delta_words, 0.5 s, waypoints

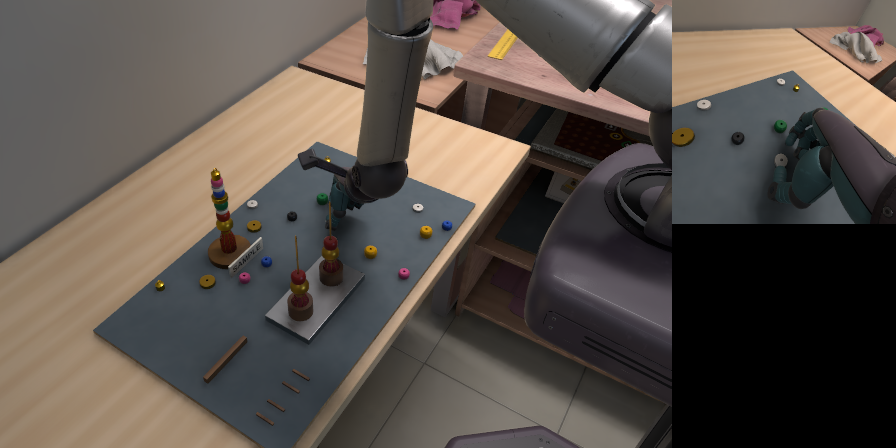R -15 723 795, -33 94 2, 7 0 100, 18, tips 17 24 107, 17 69 108, 6 44 74, -10 40 66, -21 39 59. Base. Camera 1512, 0 68 73, 100 1 0

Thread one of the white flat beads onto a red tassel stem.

R down 10 away 1 tipaway 0 open 1t500500500i500500500m500500500r500500499l500500500 B500500500
